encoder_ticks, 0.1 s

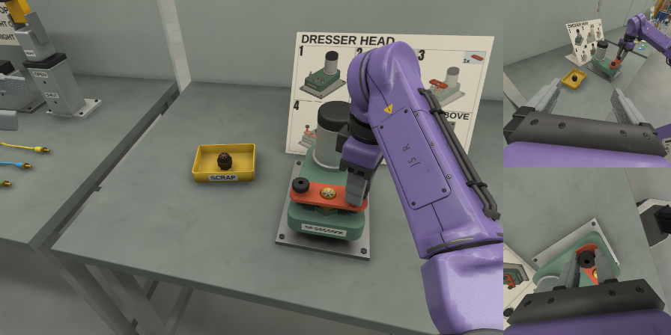R joints -50 105 -111 90 47 138 79, 467 -465 984, 0 0 -100, -89 46 0, 30. L joints 144 67 77 125 112 46 -11, 427 70 1171, 48 -79 -38, -87 -50 -5, 94. Torso joints 611. Base. Camera 68 -367 1391, 73 16 -67, 15 -99 -7
1481,3242,788,3075,2587,3623,2951,30,3683,2807,2919,3472,3325,2573,1927,94,611,0,0,2048

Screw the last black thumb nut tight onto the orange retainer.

1480,3242,787,3076,2589,3619,3358,25,3683,2807,2919,3472,3324,2572,1927,94,611,0,0,2048
